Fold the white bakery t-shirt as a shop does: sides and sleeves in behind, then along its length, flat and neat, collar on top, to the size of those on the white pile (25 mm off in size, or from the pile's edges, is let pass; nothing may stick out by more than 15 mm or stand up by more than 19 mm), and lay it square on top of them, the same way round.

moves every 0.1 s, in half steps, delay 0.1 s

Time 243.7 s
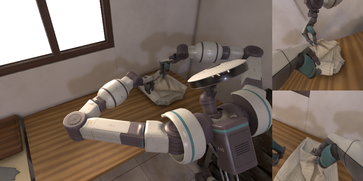C535 R549695576481597486448503585000t521546653i530565655m506564654e688645542 L524706540519596521454528416010t521457653i530426654m506426654e425674422

R501494504498500501500e501492497 L533514520508500499500t500495500i500505500m500504500
R501494504e503490497 L530514517506500500500t500495500i500505500m500504500
R501494504e502500499 L526516514506498500500t500495500i500505500m500505500
Re500500500 L524518513508498499500t500496500i500505500m500505500
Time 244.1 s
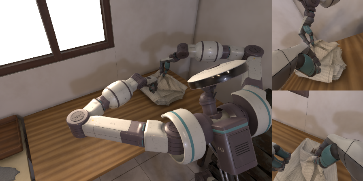C535 R549694577481597485448503585000t521546653i530565655m506564654e688645542 L530709544520595525455532417000t522451653i530431655m506431654e427676429

L519518512508500499500i500504500m500505500
L516516509506500500500t500492497i500506498m500502499
L515514507506500498500t502483494i499512496m500505498
L513516506506500498500t502482493i499512495
